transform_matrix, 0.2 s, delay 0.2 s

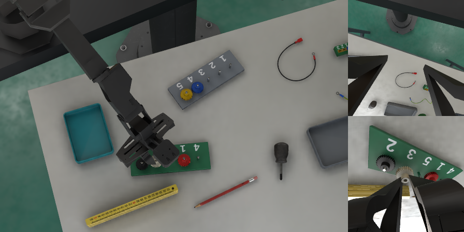R 579 -306 48, 35 11 -93, -32 95 -1, 13. L 314 112 174, -5 1 -100, 5 100 1, 66. Camera 951 -413 1416, -31 13 -94, 42 91 -1
right matrix: -0.881 -0.320 0.349 0.579 -0.302 0.947 0.105 -0.306 -0.364 -0.013 -0.931 0.048; gripper: 0.013
left matrix: -0.998 0.049 -0.050 0.314 0.049 0.999 0.009 0.112 0.050 0.006 -0.999 0.174; gripper: 0.066

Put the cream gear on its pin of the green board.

right matrix: -0.879 -0.321 0.352 0.579 -0.303 0.947 0.107 -0.306 -0.368 -0.013 -0.930 0.045; gripper: 0.003
left matrix: -0.997 0.049 -0.051 0.314 0.049 0.999 0.010 0.112 0.051 0.007 -0.999 0.174
